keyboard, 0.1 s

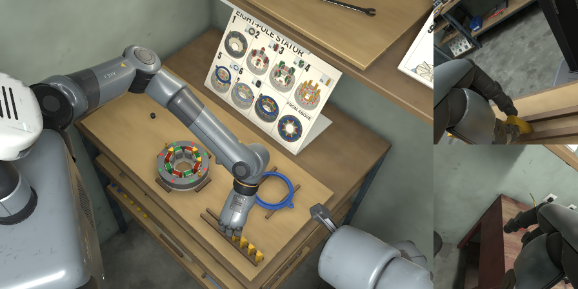R 253 706 239, 0 100 0, 95 0 31, 71, tips 17 -13 122, 29 105 124, 6 44 75, -13 40 67. L 28 1132 522, -1 100 0, 38 1 92, 1, tips 16 -32 124, 24 -55 125, 6 -44 73, -13 -40 64. Base. Camera 1200, 0 82 57, 100 1 0

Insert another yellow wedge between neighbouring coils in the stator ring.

L> r5 x1 thumb 1 -2 0 index 0 2 0 middle 0 0 -2 ring 0 -1 -2
